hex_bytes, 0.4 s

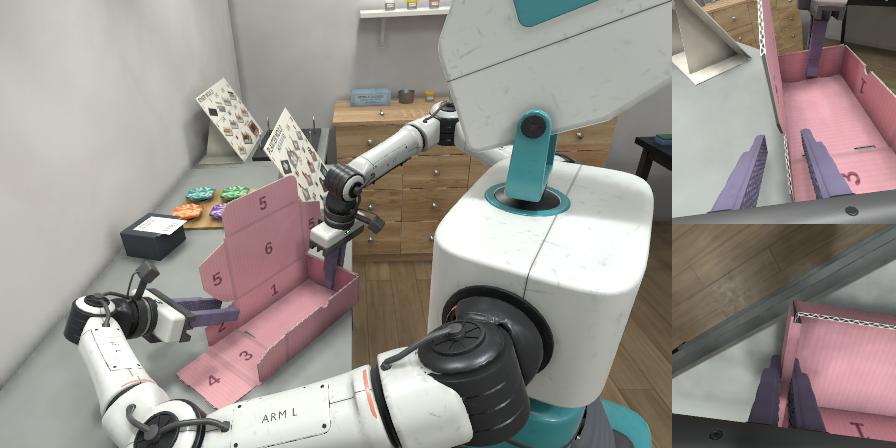R -36 597 826, -14 98 11, -63 0 -77, 9. L -247 558 688, 55 49 67, 77 1 -63, 43. Base. Camera 625, -2 48 88, 100 4 0

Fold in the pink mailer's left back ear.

800800800800800800FFF7896925928125F6804B34800800800
